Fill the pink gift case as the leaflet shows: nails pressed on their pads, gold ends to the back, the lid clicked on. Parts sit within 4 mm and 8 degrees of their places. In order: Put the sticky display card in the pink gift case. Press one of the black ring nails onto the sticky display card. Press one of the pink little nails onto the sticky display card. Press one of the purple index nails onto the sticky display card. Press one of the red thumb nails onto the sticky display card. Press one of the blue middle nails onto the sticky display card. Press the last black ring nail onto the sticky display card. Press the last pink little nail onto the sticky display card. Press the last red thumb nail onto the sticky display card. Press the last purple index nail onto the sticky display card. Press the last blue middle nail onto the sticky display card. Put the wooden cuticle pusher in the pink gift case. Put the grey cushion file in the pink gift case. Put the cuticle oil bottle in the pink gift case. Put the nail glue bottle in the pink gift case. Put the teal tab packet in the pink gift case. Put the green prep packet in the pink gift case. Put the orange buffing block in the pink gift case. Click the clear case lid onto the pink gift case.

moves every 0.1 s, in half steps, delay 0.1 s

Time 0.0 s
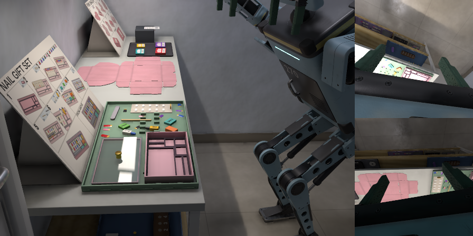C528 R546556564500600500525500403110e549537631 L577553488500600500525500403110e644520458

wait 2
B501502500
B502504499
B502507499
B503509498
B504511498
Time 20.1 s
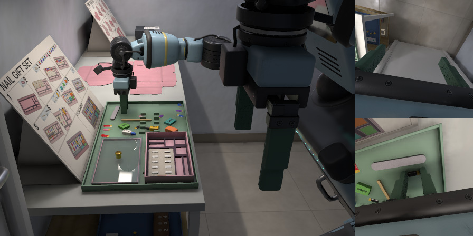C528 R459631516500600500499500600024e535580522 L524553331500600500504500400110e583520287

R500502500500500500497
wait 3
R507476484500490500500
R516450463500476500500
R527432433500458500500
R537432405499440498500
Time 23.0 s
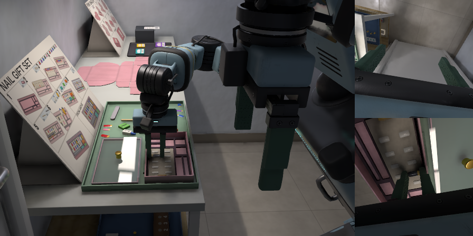C528 R489628442499600500400499495023e525577510 L524553331500600500504500400110e583520287

hold
hold
R500500503
hold
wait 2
R500500500500498500503
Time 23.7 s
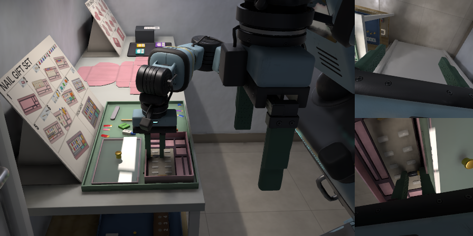C528 R489629442500600500400499495023e525577510 L524553331500600500504500400110e583520287

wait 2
R500498500
hold
R500496500500502500500
R501496502
hold
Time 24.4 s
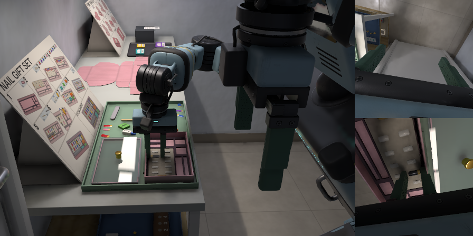C528 R489628442500600500400500495026e525577510 L524553331500600500504500400110e583520287

hold
hold
R500500500500500500481
hold
R500502500
hold
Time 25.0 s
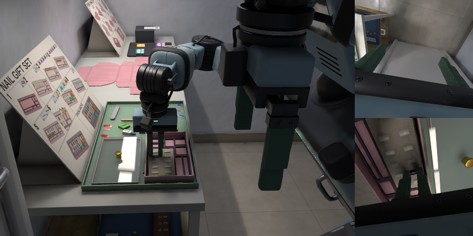C528 R489628443500600500400500495007e525577510 L524553331500600500504500400110e583520287

R500502500
R500502500
hold
R500502500
hold
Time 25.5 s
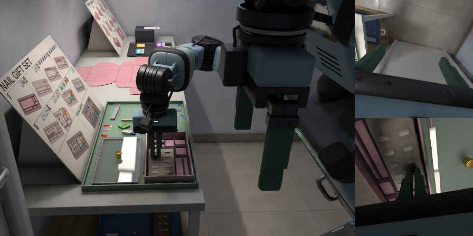C528 R489629443500600500400500495005e525577511 L524553331500600500504500400110e583520287

hold
R500504500
R500506500
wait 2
R500500500
R500492500
R500486500
R498482501
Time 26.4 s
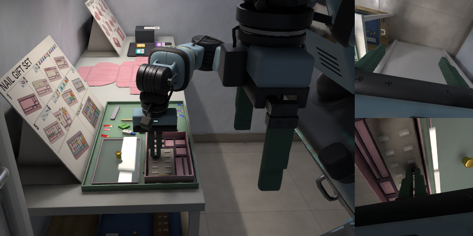C528 R489628443500600500400500495005e525577510 L524553331500600500504500400110e583520287

R496476517
R491472536500504500500
R484474571500508500500
R478480600500510500523
R473488620500512497500e551500554
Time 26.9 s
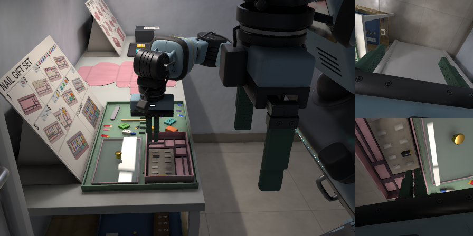C528 R486621454500600500400500499007e529575515 L524553330500600500504500400110e583520287

R470496628502514499500
R470504628500514500500
R471514630500514500500
R473524623501514502500
R476530610501512502500
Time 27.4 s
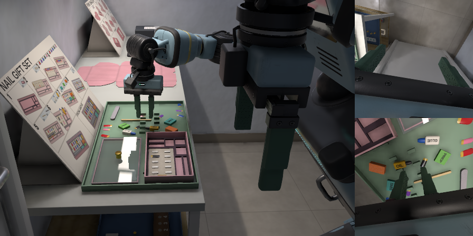C528 R478622489501600499401501512028e542578528 L524553331500600500504500400110e583520287

R481528579500508500500e515506511
R489522549502506499500
R494510521
R498504507501500502500
hold
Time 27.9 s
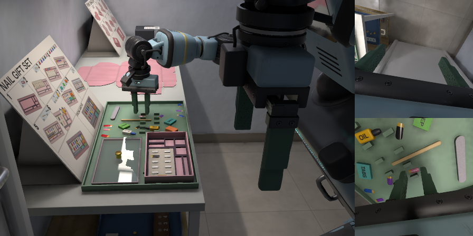C528 R474628505501600499402501518028e546580531 L524553331500600500504500400110e583520287

hold
R502502499501494502500
R503508497501488502500
R502514499
R500518500
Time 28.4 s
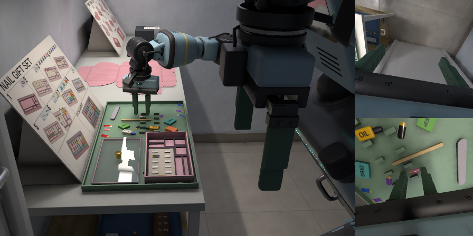C528 R475629505499600500401499513028e547580532 L524553331500600500504500400110e583520287

R500514500
R500508500
hold
hold
hold
R500502500500500500497
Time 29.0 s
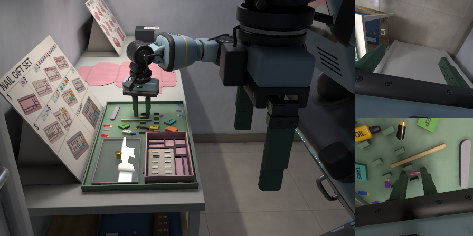C528 R475631505499600500401499513028e547581532 L524553331500600500504500400110e583520287

hold
R499502498500500500497
hold
R497502500500500500497
hold
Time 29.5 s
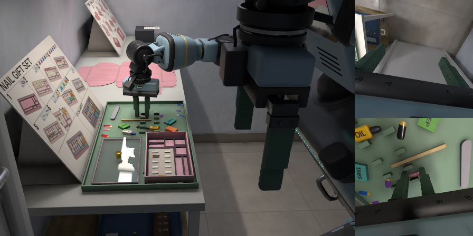C528 R475631505500600500401500513022e547581532 L524553331500600500504500400110e583520287

R500502500
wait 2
R500492500
R500480500
R500462497500504500500
R502450493500510500500
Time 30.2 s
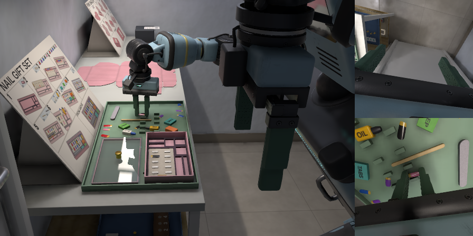C528 R475629505500600500401500513022e546581531 L524553331500600500504500400110e583520287

R504448480500530500500
R509454464500554500500
R511468451500572500500e492482494
R513484444500584500500e489486493
R515492440500590500500e489490491
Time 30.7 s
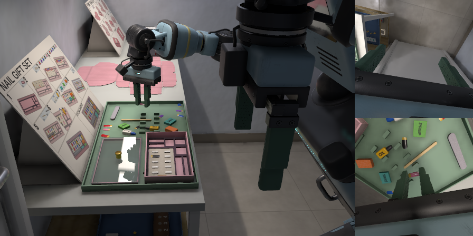C528 R476617498500600500413500549022e545577530 L524553331500600500504500400110e583520287

R516498439500592500500e488494489
R515500440499592498500e487494488
R516502442499592498500e483494486
R515498440500592500500e481492484
R515498440498592501500e484488485
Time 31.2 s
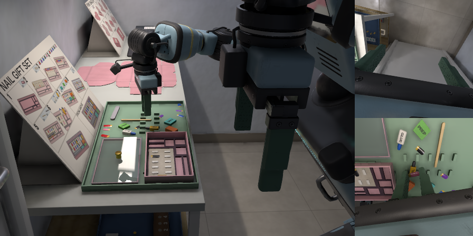C528 R481616481500600500482500598022e541574527 L524553331501600500504500400110e583520287

R516502439500594500500e482484482
R515502440499592498500e483478480
R513500439500592500500e482480479
R515506440500594500500
R515512440500594500500
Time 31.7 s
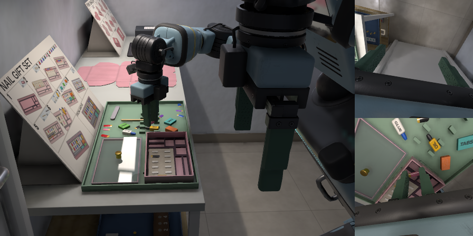C528 R485616464500600500564500577022e536570521 L524554331501600500504500400110e583520287

R514520443499590498500
R512530450499578498500
R510536462500558500500
R506536479500532500500e492506494
R502532493500512500500e497506500
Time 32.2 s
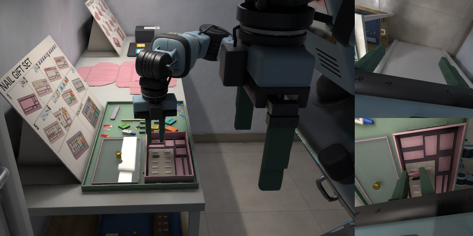C528 R489623450500600500599500511022e530570515 L524553331500600500504500400110e583520287

R500524500500504500500e500508503
R500514500e500508503
R500506500e500502500
hold
hold
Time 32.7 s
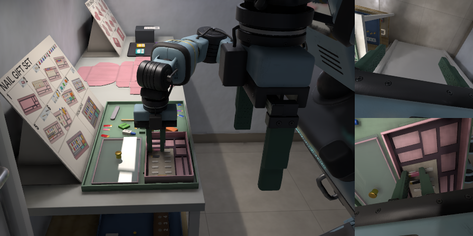C528 R489628449500600500600500505022e529571514 L524553331500600500504500400110e583520287

hold
hold
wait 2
R500500503
hold
R500500500
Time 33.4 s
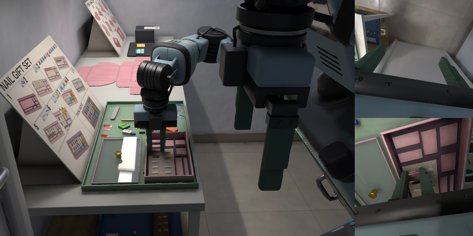C528 R489628449500600500600500505022e529571514 L524553331500600500504500400110e583520287

hold
hold
R497502500
R494506500
R496506501
hold
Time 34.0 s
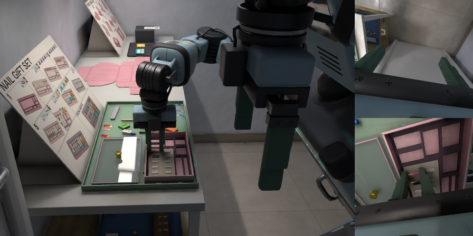C528 R488629449500600500600500505022e529571514 L524553331500600500504500400110e583520287

hold
hold
R499500498
hold
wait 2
R500500500500498500503
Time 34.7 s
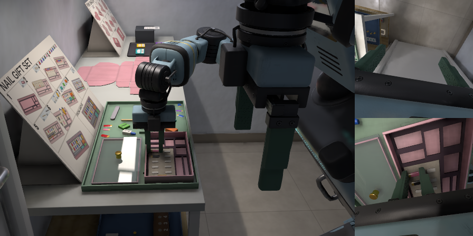C528 R488629449500600500600500505022e529572514 L524553331500600500504500400110e583520287

hold
hold
R499496498
R499494498
R503494497
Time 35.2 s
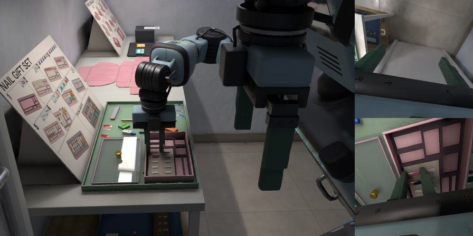C528 R488629449500600500600500506025e529572514 L524553331500600500504500400110e583520287

R503496497
hold
hold
R497500500500500500483
hold
R499502498
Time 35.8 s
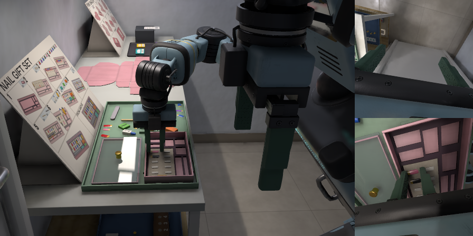C528 R488628448500600500600500506025e529571514 L524553331500600500504500400110e583520287

hold
R500502500
R500502500
R500502500
R500502500
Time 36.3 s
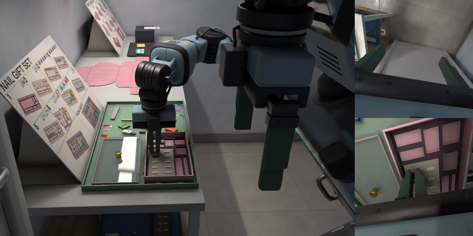C528 R488628448500600500600500506006e528571513 L524553331500600500504500400110e583520287

hold
R500502500
R500504500
R500504500
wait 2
R500498500
R500490503
R501480517
R503472537
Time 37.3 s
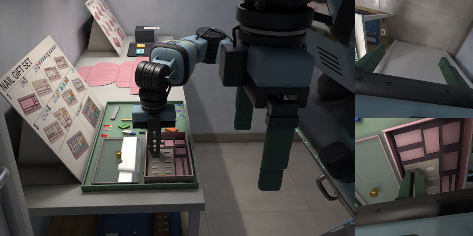C528 R488628448500600500600500506006e528571514 L524553331500600500504500400110e583520287

R503466571
R506466603500500500522
R507480623e574506565
R507494631e575516560
R507508631500502500500e575524554
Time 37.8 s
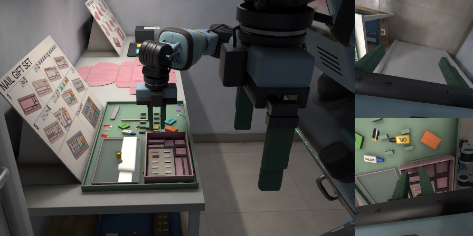C528 R489620467500600500600500506021e542571527 L524553331500600500504500400110e583520287

R507518628e570526545
R505526611e556520531
R505530585
R502522548
R501514520
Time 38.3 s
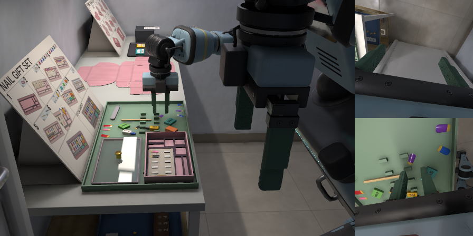C528 R491625502500600499600500505028e558578538 L524553331500600500504500400110e583520287

R500508506
hold
hold
hold
hold
R502504499
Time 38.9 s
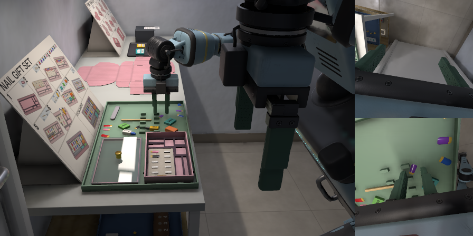C528 R491628505500600500600500505028e560578538 L524553331500600500504500400110e583520287

R500508497
R499514498
R500516500
R500512500
R500506500
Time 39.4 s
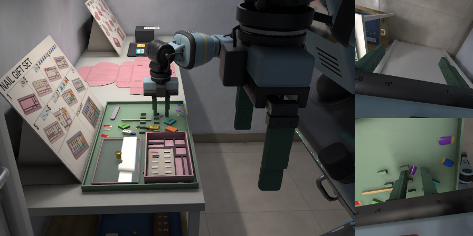C528 R491631505500600500600500505028e560579538 L524553331500600500504500400110e583520287

hold
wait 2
R503500500
R506500500
R506500500
R506500500
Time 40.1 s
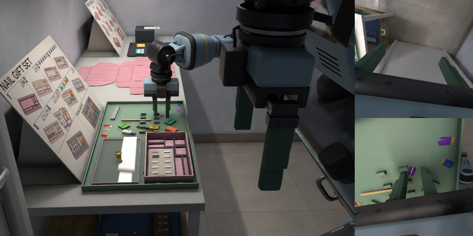C528 R491631505500600500600500505028e560580539 L524553331500600500504500400110e583520287

R507500499
R508500501
R507500502
R506500500
R506500500
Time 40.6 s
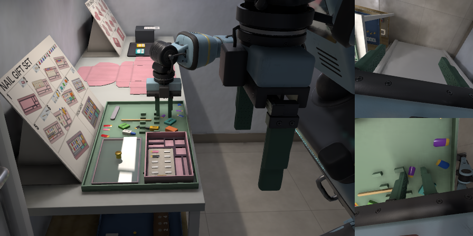C528 R493631505500600500600500505028e562580539 L524553331500600500504500400110e583520287

R504500499
hold
hold
R501500502
hold
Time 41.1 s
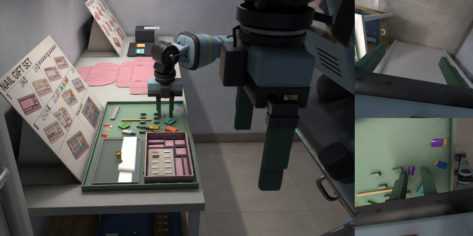C528 R494631505500600500600500505028e562580540 L524553331500600500504500400110e583520287

R500500500
hold
R500494500
R500488500
R500480500500498500500
R500476500500490500500
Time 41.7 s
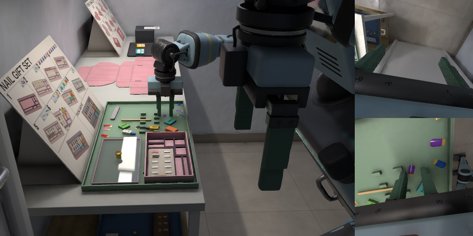C528 R494629505500600500600500506028e563580540 L524553331500600500504500400110e583520287

R500480500500468500500
R500486500500442500503
R501494502500418500500
R501502502500400500500e502498499
R501508502500398500500
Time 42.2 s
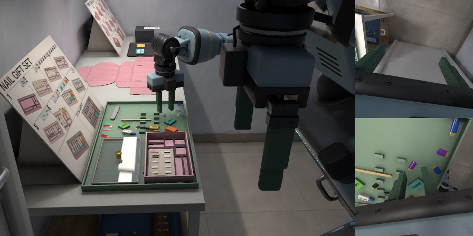C528 R494625505500600500584500554031e562580540 L524553331500600500504500400110e583520287

R500510500500406500500
R501510502500432500500
R501508502500458500500
R500504500500480500500
hold
